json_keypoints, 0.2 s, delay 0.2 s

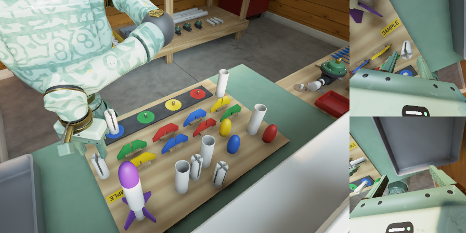R 478 -254 249, 0 0 -100, 0 -100 0, 110. L 511 13 136, -1 0 -100, -60 -80 0, 51. Base. Camera 910 68 620, -63 30 -71, 43 90 1
{"right": {"points": [478.2, -254.0, 369.1, 477.9, -189.2, 249.0, 478.0, -319.2, 249.2]}, "left": {"points": [512.5, 12.4, 255.5, 490.1, -15.5, 135.6, 532.5, 41.6, 135.5]}, "base": [0.0, 0.0, 0.000]}

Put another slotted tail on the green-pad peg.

{"right": {"points": [478.1, -253.9, 369.1, 477.8, -189.1, 249.0, 477.9, -319.1, 249.2]}, "left": {"points": [511.8, 14.5, 246.0, 490.2, -13.6, 125.9, 532.6, 43.5, 126.0]}, "base": [0.1, 0.0, 0.000]}
